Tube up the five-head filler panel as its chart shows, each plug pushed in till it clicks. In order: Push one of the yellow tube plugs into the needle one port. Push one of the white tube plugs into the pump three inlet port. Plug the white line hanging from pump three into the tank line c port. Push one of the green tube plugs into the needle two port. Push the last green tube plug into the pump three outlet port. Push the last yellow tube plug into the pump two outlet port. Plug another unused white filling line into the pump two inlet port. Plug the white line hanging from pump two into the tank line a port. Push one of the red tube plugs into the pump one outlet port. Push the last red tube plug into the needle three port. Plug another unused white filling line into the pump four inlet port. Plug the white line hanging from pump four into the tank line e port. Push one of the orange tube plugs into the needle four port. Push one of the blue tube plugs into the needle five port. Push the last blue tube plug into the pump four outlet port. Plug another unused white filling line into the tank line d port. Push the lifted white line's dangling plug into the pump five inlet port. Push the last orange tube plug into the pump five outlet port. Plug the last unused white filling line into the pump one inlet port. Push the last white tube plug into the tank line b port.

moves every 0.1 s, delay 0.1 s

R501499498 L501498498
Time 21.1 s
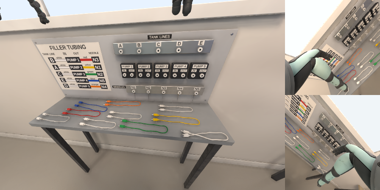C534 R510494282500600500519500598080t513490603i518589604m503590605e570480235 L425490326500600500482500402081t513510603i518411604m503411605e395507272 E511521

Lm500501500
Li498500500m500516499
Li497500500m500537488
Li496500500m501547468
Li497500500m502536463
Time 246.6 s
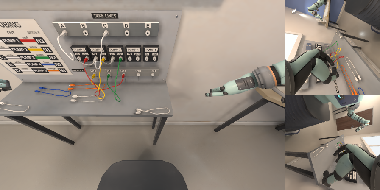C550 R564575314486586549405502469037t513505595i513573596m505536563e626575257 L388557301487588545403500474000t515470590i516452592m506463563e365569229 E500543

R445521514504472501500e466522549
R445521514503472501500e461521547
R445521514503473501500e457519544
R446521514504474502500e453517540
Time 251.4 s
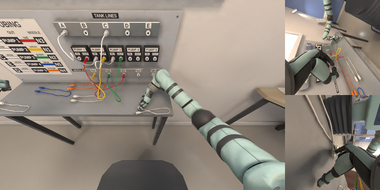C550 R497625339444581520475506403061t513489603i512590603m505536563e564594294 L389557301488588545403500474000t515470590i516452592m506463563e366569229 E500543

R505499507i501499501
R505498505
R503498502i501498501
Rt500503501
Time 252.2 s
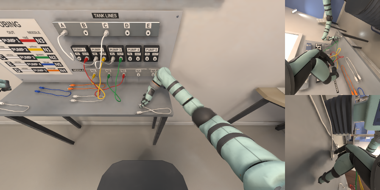C550 R499624341445581520474507404051t513499604i513588604m505536563e565593294 L389557301488588545403500474000t515470590i516452592m506463563e366569228 E500543

R500492492500507500500t500510489
R500492491500507501500t501511492
R499495490500507501500t501511496
R499497489500507500500
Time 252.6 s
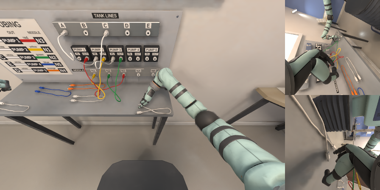C550 R498621338447581527463507407037t514513591i513588604m505536563e569597291 L389557301488588545403500474000t515470590i516452592m506463563e366569229 E500543

R499498489500507500500t500506500
R499499490500507500500t500502500
R500499491500506501500
R500498491500505501500
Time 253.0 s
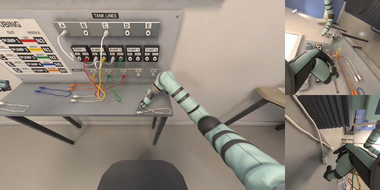C550 R497621334451581533454508412030t514519591i513588604m505536563e572601287 L389557301488588545403500474000t515470590i516452592m506463563e366569229 E500543

R500498493500503500500
R500499496500502500500e497504497
R500499498t500496500i500497501
Rt500499499i500492502m500500498
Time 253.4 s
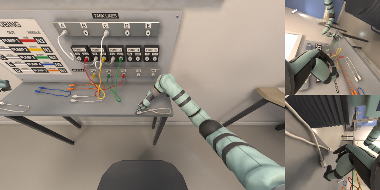C550 R497621332452581535449507414031t514519591i513588604m505536563e572603285 L389557301488588545403500474000t515470590i516452592m506463563e366569229 E500543

Rt500499500i500495501m499500500
Rt500501500i500494495m500500501
Rt500501500i500494489m500500501
Rt500502500i500493488
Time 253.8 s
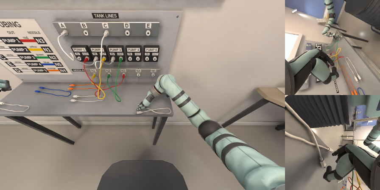C550 R497621332452581535449507414026t514518590i513577605m505536563e572603285 L389557301488588545403500474000t515470590i516452592m506463563e366569229 E500543

Ri500492488
Ri500490494
Ri501490497
Rt500499500i501490499
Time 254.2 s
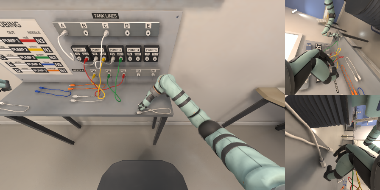C550 R497621332452581535449507414019t514519590i513565592m505536563e572603285 L389557301488588545403500474000t515470590i516452592m506463563e366569229 E500543

Rt500494500i501495500
Rt499495500
Rt499500500i500498500m500500499
Rt499500500m500500499
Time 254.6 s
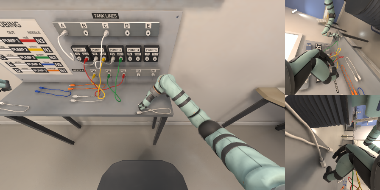C550 R497621332452581535449507414018t513516590i514558591m505536562e572603285 L389557301488588545403500474000t515470590i516452592m506463563e366569229 E500543

Rt501504500m500501500
Rt501505500m500500501
hold
Rt500500499i500499500
R502501501t500503499i501495499m500500498
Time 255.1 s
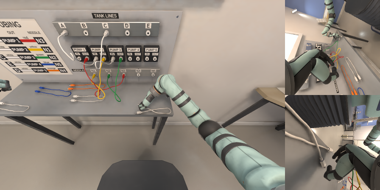C550 R497621332452581535449507414013t514521590i514557591m505537563e572603285 L389557301488588545403500474000t515470590i516452592m506463563e366569229 E500543

R503505504500498501500t500499500i500499500m500500499
R503508504t501504499i501496498m500500498
R502508502t500500501i499502501m500500501
R501508500500500500500
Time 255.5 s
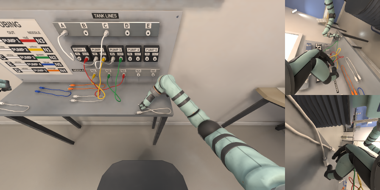C550 R498624334451580534451507413010t514522590i515554590m505537561e571603285 L389557301488588545403500474000t515470590i516452592m506463563e366569229 E500543

R501510499
R501509499i500501500
R501506499
R501503499
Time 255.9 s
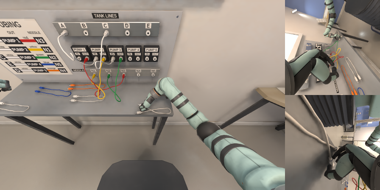C550 R498628334451580534451506413012t514522591i514556592m505537562e570605284 L389557301488588545403500474000t515470590i516452592m506463563e366569229 E500543

hold
R501500499
Rt500503500i500497501
Rt501505500i501496501
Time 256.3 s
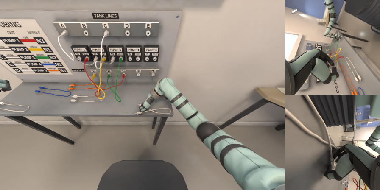C550 R498629334451580534451506413012t514522591i514556591m505537562e570605284 L389557301488588545403500474000t515470590i516452592m506463563e366569229 E500543

hold
Ri501495500
Rt500502500i500495500
Rt500498500i500499500
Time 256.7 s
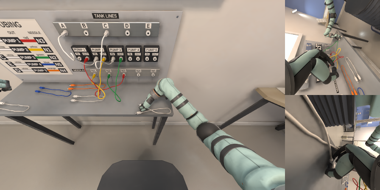C550 R498628334451580534451506413005t515526591i515552591m505537562e570605284 L389557301488588545403500474000t515470590i516452592m506463563e366569229 E500543

Rt500503497i500496498m500500499
Rt501509495i502492496m500500497
Rt501512494i502490495
Rt501510495m500500497
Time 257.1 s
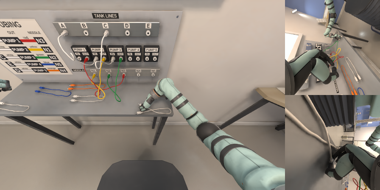C550 R498629334451580534451506413003t515527589i516550590m505537560e570605284 L389557301488588545403500474000t515470590i516452592m506463563e366569229 E500543

Rt501511495i502489495m500500497
hold
Rt501511495m500500497
hold
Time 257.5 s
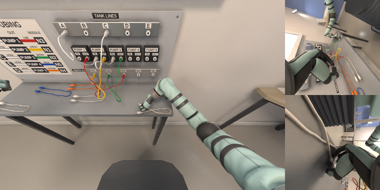C550 R497628334451580534451506413002t515528589i518549591m505537557e570605284 L389557301488588545403500474000t515470590i516452592m506463563e366569229 E500543

hold
R503491500m500500498
R502479500500501500500
R499463500499504500500t502509496i499491495m500501498
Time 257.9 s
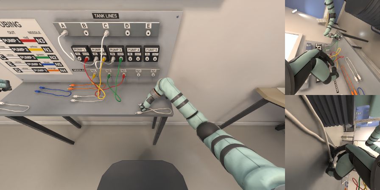C550 R498626334451580534451506413002t514528590i519549591m505537555e571603285 L389557301488588545403500474000t515470590i516452592m506463563e366569229 E500543

R498452501497510500500t502505498i498494497
R494448505495518501500i498495497m500501499e502483513
R490450509494524501500t502506498i499494497e497484513
R487456512493526502500t501508496i500493496e494484513
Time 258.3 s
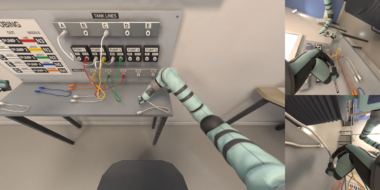C550 R496606336459582539434502425003t516527590i516549591m505538553e573596291 L389557301488588545403500474000t515470590i516452592m506463563e366569229 E500543

R485461514493527503500t501510496i501492496e491485513
R482465517493527504500t501511495i501490495e486485513
R481468521494527504500t501512494i502489494e482485512
R481470527495527505500
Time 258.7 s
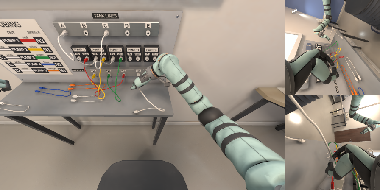C550 R489590343473586543410492458003t516528590i515549591m505538553e567588297 L389557301488588545403500474000t515470590i516452592m506463563e366569229 E500543

R481472532495527505500t501513494i502488494
R485476538496523505500
R490481541498517504500
R496488536500510502500
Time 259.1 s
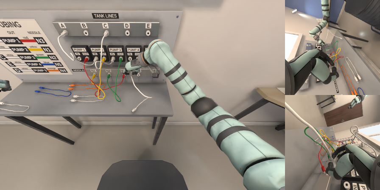C550 R481579359483588544402484494003t515528590i517549592m505538553e557578302 L389557301488588545403500474000t515470590i516452592m506463563e366569229 E500543

R500493528501504501500
R502496517
R502498508
R501498503t502511495i501489494
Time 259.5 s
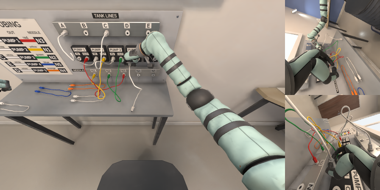C550 R480577370484588545402483500003t515528590i517549592m505538553e553573304 L389557301488588545403500474000t515470590i516452592m506463563e366569228 E500543

Rt501507497i499493496m500500499
Rt501505498
hold
Ri500494497
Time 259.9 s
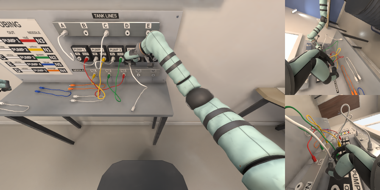C550 R480576371484588545402483500003t516527591i515549591m505538552e553573304 L389557301488588545403500474000t515470590i516452592m506463563e366569228 E500543

hold
hold
hold
hold
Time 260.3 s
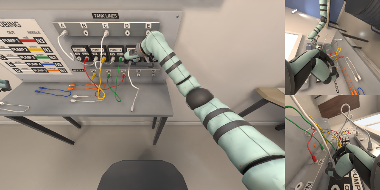C550 R480577371484588545402483499004t516527591i515549591m505538552e553573304 L389557301488588545403500474000t515470590i516452592m506463563e366569228 E500543

hold
hold
hold
hold
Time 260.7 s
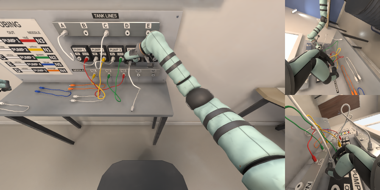C550 R480577371484588545401483499004t516527591i515549591m505538552e553573304 L389557301488588545403500474000t515470590i516452592m506463563e366569228 E500543

hold
hold
hold
hold
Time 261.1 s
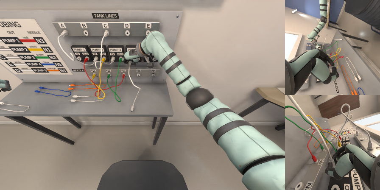C550 R480577371484588545401483499004t516527591i515549591m505538552e553573304 L389557301488588545403500474000t515470590i516452592m506463563e366569228 E500543

hold
hold
R499495501
R498493503
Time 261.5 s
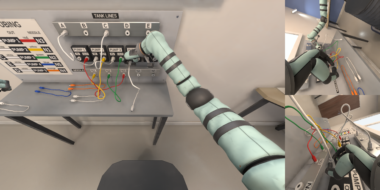C550 R480576371484588545401483500004t516527591i515549591m505538552e553572304 L389557301488588545403500474000t515470590i516452592m506463563e366569228 E500543

R499494504e498489503
R500496504e501490503
R502498503501499500500e499493502
R502499503501498500500e497495501
